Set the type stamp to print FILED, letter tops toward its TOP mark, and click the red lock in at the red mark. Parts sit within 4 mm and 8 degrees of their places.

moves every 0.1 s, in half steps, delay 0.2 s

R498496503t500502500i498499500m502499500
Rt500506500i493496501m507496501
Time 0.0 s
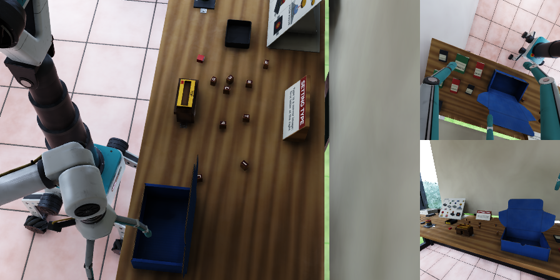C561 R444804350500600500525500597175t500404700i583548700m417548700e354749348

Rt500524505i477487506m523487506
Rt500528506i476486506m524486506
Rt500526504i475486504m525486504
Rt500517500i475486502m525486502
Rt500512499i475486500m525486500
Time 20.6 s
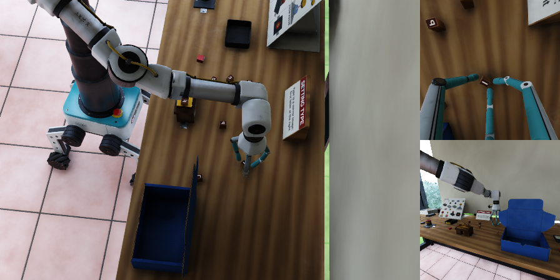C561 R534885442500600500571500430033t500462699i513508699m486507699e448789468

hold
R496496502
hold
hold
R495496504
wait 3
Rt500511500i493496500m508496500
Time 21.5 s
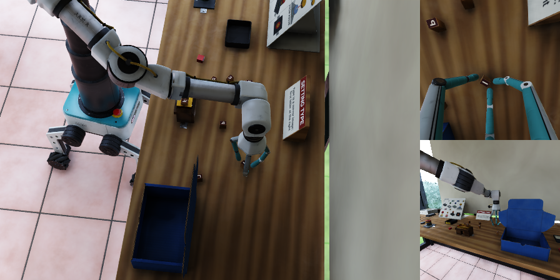C561 R534885442500600500571500430033t500462699i513508699m486507699e447789467

hold
hold
Rt500503500i497498500
Rt500504500i497497500m502498500
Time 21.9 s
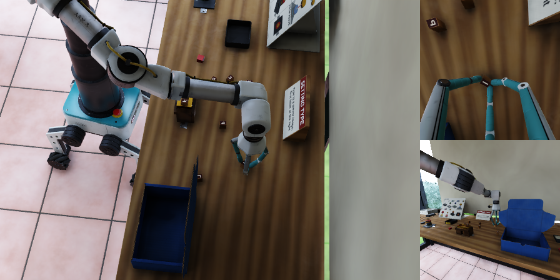C561 R534885442500600500571500430018t500471699i507505699m493504700e447789467

Rt500506501i496496500m503497500
Rt500507500i495495499m504496499
Rt500507499m504495498
Rt500508497i495494497
R498498503t500508496i496494496m504494497
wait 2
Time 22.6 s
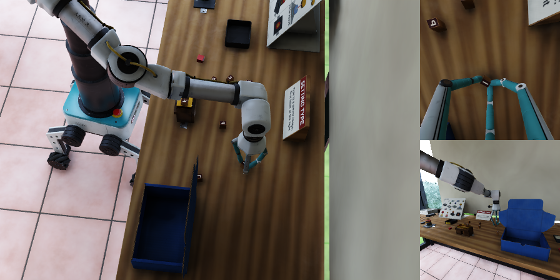C561 R534885442500600500571500430014t500473700i505504701m494504700e447789467

hold
hold
R489476515500496500500
R478458526502492501500
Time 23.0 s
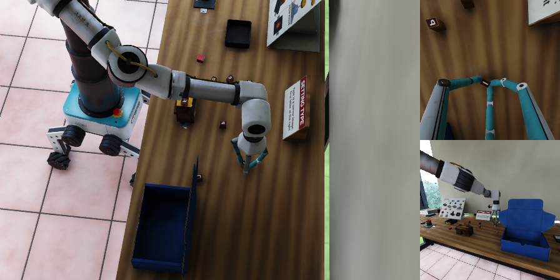C561 R534885442500600500571500430014t500473699i506503699m495503699e447789468

R457440548500484503500e441492435
R439434567501478506500
R425434586501470508500
R419438597503468510500
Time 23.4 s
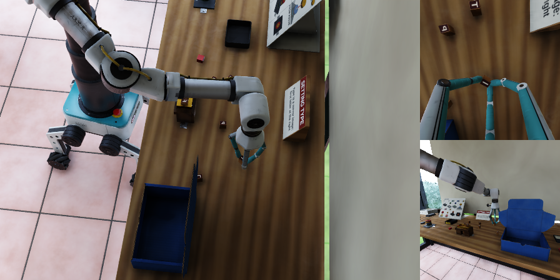C561 R531880445499600500574501433014t500473699i506503699m495503699e442789461

R414444603505464511500
R413448605506464509500
R412452607505464511500
R411456608505464511500e469492478
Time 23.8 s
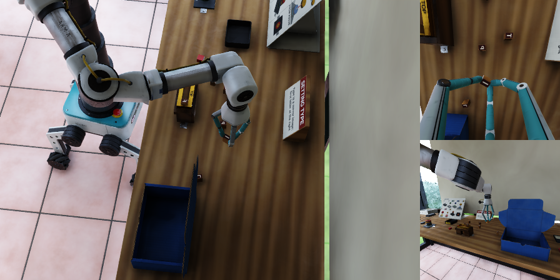C561 R518869460495600500585504448014t500473699i506503699m495503699e430788451

R412462609506464512500e476492482
R411468608507464510500e482494487
R417478600507466510500
R425488589506470509500
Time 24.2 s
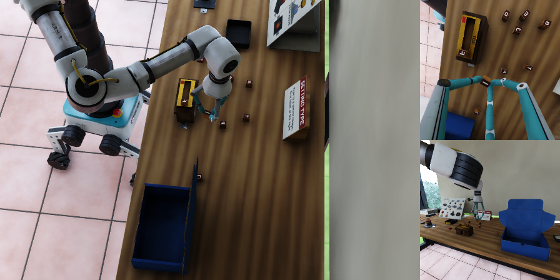C561 R502862478490599500594510467014t500473699i506503699m495503699e423787446

R445502569506476509500
R463512547504484505500
R481512526
hold
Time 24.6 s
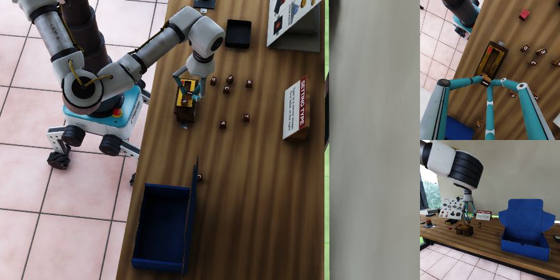C561 R489860493485599501598515486014t500473699i506503699m495503699e421787445

R496500505502500501500
hold
hold
hold
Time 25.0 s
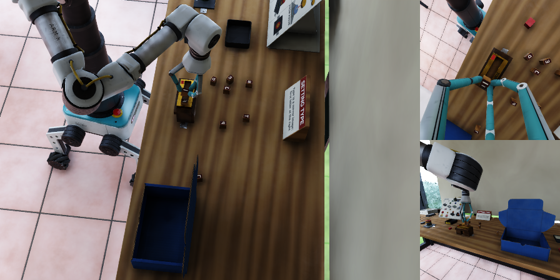C561 R486861497483599502598517489014t500473699i506503699m495503699e421789446

hold
hold
R500498500
hold
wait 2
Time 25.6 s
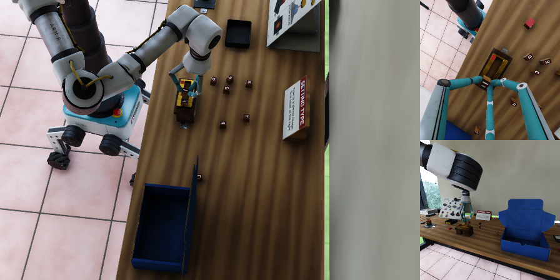C561 R486861496483599502598517489014t500473699i506503699m495503699e421789446

R499508502498500499500
R500516500496500499500
R499520502
R499518502
R499514502
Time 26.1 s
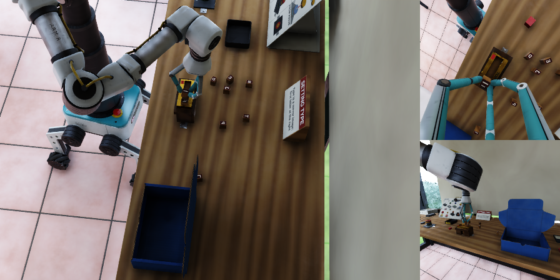C561 R487863496483599502598517489014t500473699i506503699m495503699e421789446

R497510500
R499504502
R502502501
R503500502500500497500
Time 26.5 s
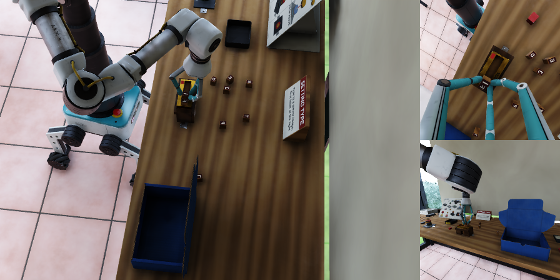C561 R487866496483599501598517489014t500473699i506503699m495503699e421790447

R502498501500500493500
R498498503498500489500
R493498502499500484500
R490500503497500483500
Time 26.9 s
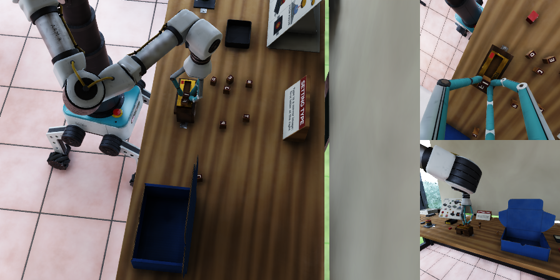C561 R487867496485599501598515489014t500473699i506503699m495503699e421791447

R490502503497500483500
R490504503499500484500
R490506503499500487500
R493506500500500490500
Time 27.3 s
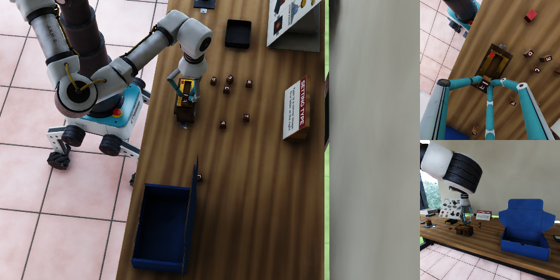C561 R487867496492600500599507489014t500473699i506503699m495503699e416791444

R496504499
R496502499500500497500
R497500500
hold
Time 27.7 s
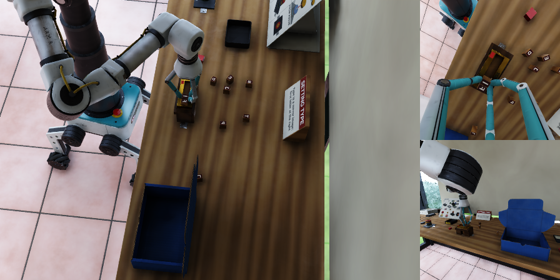C561 R486868495500600499599500489014t500473699i506503699m495503699e412791443

hold
Rt500485500i512507500m488507500
Rt500483500i510506498m490506498
Rt500482500i511506498m490506498
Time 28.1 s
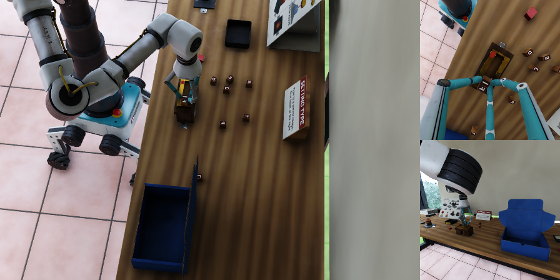C561 R486868495501600499599499489014t500473699i506503699m495503699e411791443

Rt500498500i503502500m497502500
Rt500505501i499499502m501500502
Rt500507501i497498502m502499502
Rm503498501
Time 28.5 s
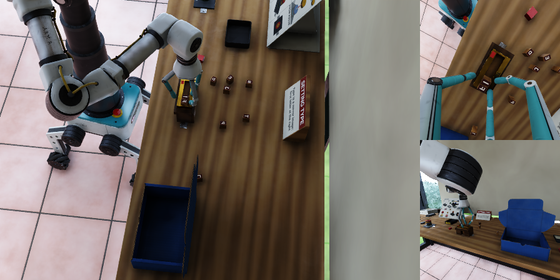C561 R486868495501600499599499489043t500455699i517510697m484509697e411791443

Rt500502500
Ri499500500
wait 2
R500480493498500499500
R504464481496498499500
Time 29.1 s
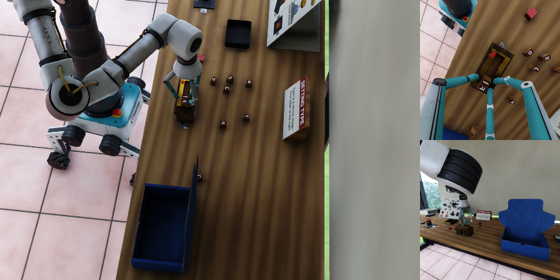C561 R486868495501600499599499489033t500462700i514508699m487508700e411791443

R508456452493494500500
R514464426490490500500
R518480401488488499500
R520496388486488499500
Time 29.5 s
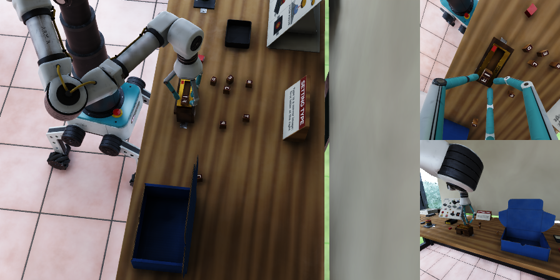C561 R487863490501600497600499491033t500462700i513508699m487508700e411789441

R521508384486488499500e480474483
R521516384486488499500e485478487
R522524385486486499500
R521530387484486501500
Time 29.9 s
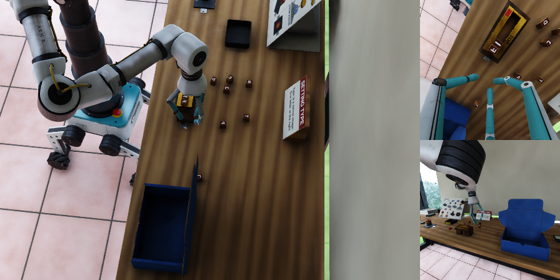C561 R491863470502599489600498498033t500462700i513508699m487508700e408784438

R521534387484486501500
R520538391484488501500
R519540400486488499500
R515540415488490499500
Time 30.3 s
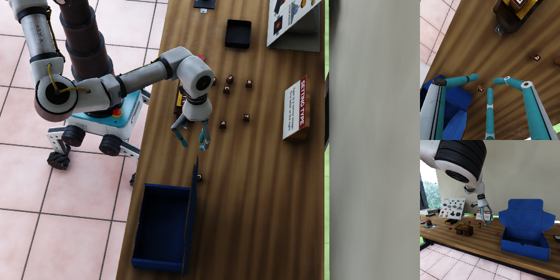C561 R495869449502598481600499507033t500462700i513508699m487508700e407782437

R510536438490492500500
R507530460
R503518482
R500508493
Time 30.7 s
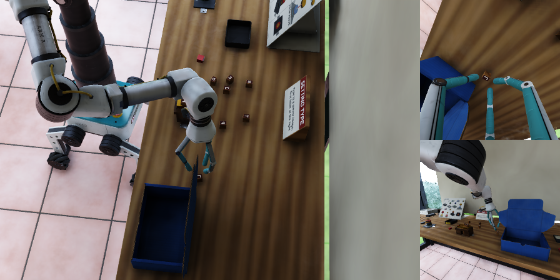C561 R498876435503597475599500512033t500462700i513508699m487508700e407784438

hold
hold
hold
R499508504
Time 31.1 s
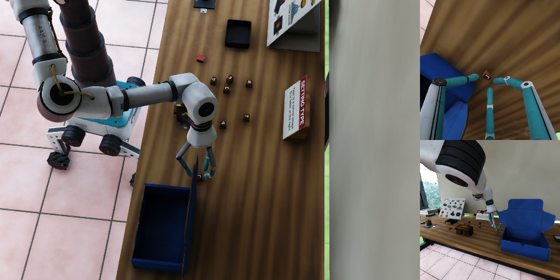C561 R498878433503597475599500513033t500462700i513508699m487508700e408785439

R499520504498502499500
R498530503
R499530502
R499524502
R499518502
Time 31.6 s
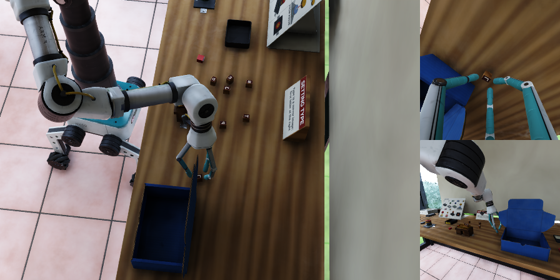C561 R499881433503597474599500512033t500462700i513508699m487508700e408786439

hold
hold
hold
hold
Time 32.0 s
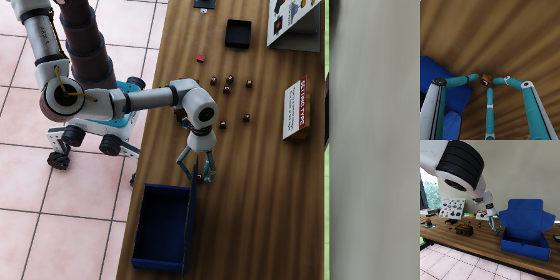C561 R499885433503596474599500512033t500462700i513508699m487508700e409788440

Rt500511500i492495500m508496500
hold
hold
Rt500503500
Rt500504499i497498500m501498499
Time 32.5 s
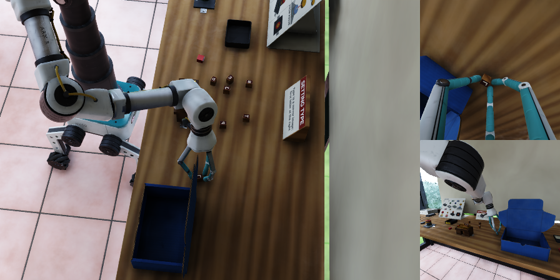C561 R499885433503596474599500512018t500471700i508504699m493505700e409788440

Rt500506499i496497500m501497499
Rt500507499i496496500m502496499
Rt500507499i496495499m502495499
Rt500507499i497494498m503494499
